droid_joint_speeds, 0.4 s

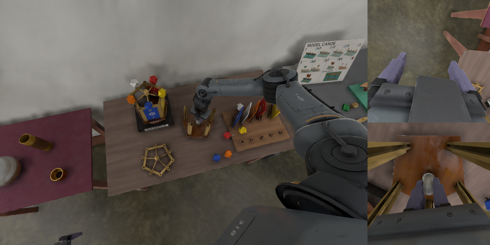R joints 46 50 -82 72 -56 -17 -2, 433 -385 81, 0 0 -100, -96 -29 0, 22. L joints -10 7 12 111 38 -105 7, 341 399 195, 1 0 -100, 82 -58 0, 94. Torso joints 638. Base. Camera 203 -41 956, 29 -28 -92, -69 -72 0

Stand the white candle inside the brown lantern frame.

[0.00, -0.01, 0.00, -0.03, 0.00, 0.01, -0.01, 0.62, 0.00, 0.00, 0.00, 0.00, 0.00, 0.00, 0.00, 0.00, 0.000, 0.000, 0.000, 0.000]
